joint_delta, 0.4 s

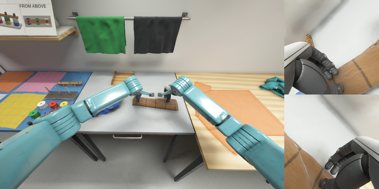R joints 58 21 -48 82 21 -74 42, 642 -152 793, 1 -1 -100, 100 -1 1, 20, tips 15 29 124, 21 65 125, 4 64 125. L joints 71 8 -69 69 25 -71 59, 643 24 792, 2 0 -100, -100 1 -2, 20, tips 16 -30 124, 21 -64 125, 4 -64 125. Torso joints 233. Base. Head 0 45. Camera 180 0 1290, 71 0 -71, 0 -100 0

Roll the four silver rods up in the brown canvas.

R517483501452503522484499t500500500i500500500 L510482505446507527479501t500500500i501499500m500500500 B500500500 E500500
